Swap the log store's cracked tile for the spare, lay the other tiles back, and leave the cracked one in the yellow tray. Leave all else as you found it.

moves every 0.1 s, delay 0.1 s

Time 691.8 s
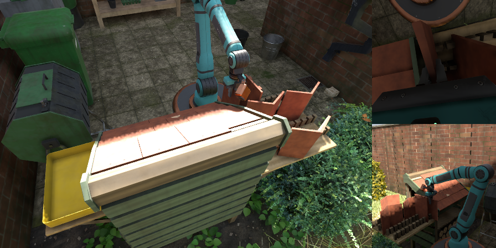C549 R567703482500600500594500535011

hold
R500501501500500500515
hold
hold
hold
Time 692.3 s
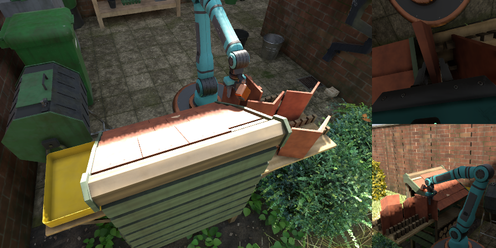C549 R567704482500600500594500535026

R501496501
R501493501
R500484501
R500471500
R500460500500500500504
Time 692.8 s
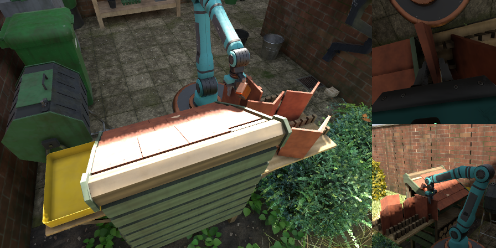C549 R567700482500600500594500535026

R501453501
R496456496499504498540
R487462485497512494540
R479474475496519491521
R474485470495522489500
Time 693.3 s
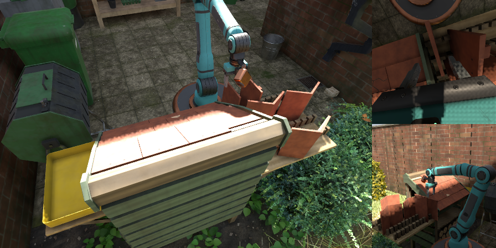C549 R564680479505600498596496526070

R473492468495523488500
R472495468495523488500
R472495466494523489500
R471494465494524489500
R471494465494524488500
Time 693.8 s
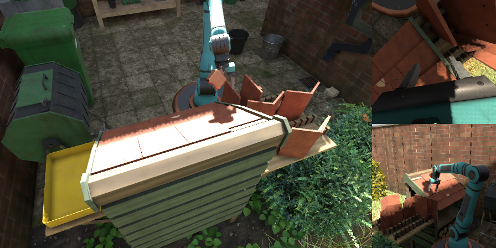C549 R551676463522596485597477490072

R471494464494524488500
R470495463494523488500
R470494463494523489500
R470495464495524489500
R470495465495524489500
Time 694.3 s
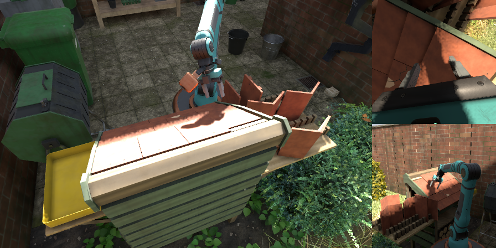C549 R537674445531589466579456458072

R469495465494524488500
R469495465494524488500
R469495466494524488500
R470496466494524489500
R470496467494523489500
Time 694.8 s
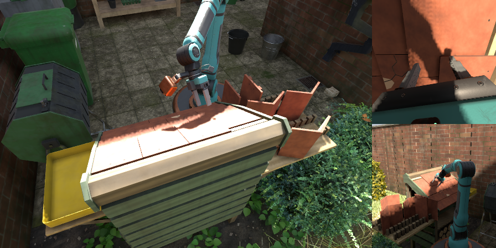C549 R522672428531579447547438437072

R470496467494523488500
R472497470494521489500
R478500476495517492500
R486503483496512495500
R492505488497508497500
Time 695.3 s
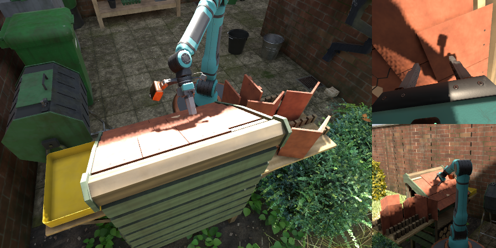C549 R509671413523569431513428432072

R497505492499504498500
R499503497
R500500500
hold
hold
R502502495
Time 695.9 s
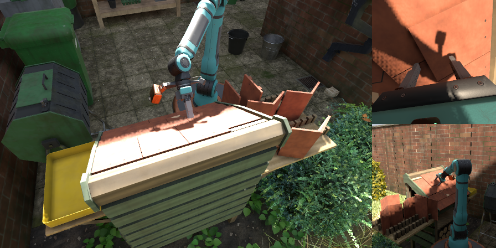C549 R508673411521567429508427433072

R504504490
R505502487
R505497488
R504496490
R503497492
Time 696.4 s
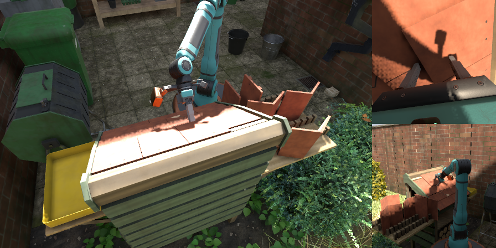C549 R509674406521567429508427432072

R503497494
R503496493
R503496494
R503496495499500499500
R503495496500495495500
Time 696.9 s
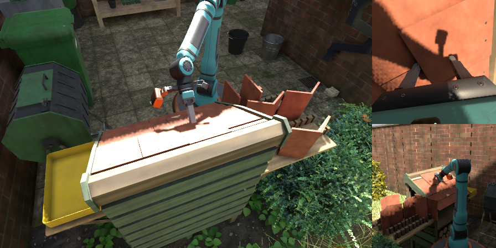C549 R510673404521568430508427432074

R502493496502490490500
R501491497503486487500
R502490498503486486507
R502490498502486485500
R502490498501486485500
